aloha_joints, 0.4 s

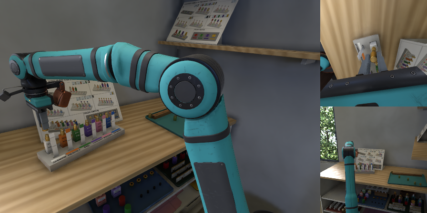R joints -46 16 81 0 83 104, 587 544 153, 0 0 -100, 85 53 0, 19. Camera -93 339 488, 86 -34 -38, -35 -94 5
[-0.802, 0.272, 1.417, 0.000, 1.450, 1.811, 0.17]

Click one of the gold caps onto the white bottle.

[-0.800, 0.272, 1.417, 0.000, 1.451, 1.808, 0.00]
